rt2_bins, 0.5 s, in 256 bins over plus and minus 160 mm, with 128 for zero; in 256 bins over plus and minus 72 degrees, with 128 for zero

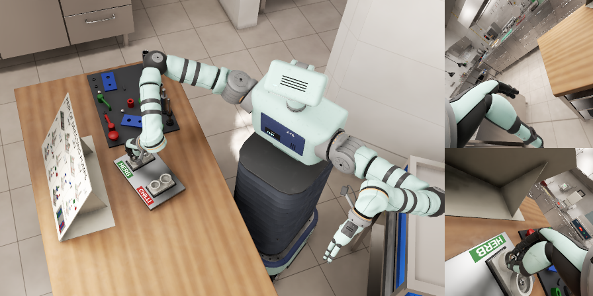R 474 -401 62, 0 0 -100, 0 -100 0, 8, tips 12 27 105, 18 51 106, 3 45 105. L 417 375 266, 0 0 -100, -100 0 0, 81, tips 13 10 103, 18 -89 104, 3 -90 105. Base. Camera 1137 425 1544, -49 -33 -81, -62 78 6

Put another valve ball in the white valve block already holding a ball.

0 128 128 127 128 128 128 210 127 121 129 129 135 129 128 131 128 128 128 128 128 128 128 0 128 128 128 128 128 128 128 128 128 128 128 128
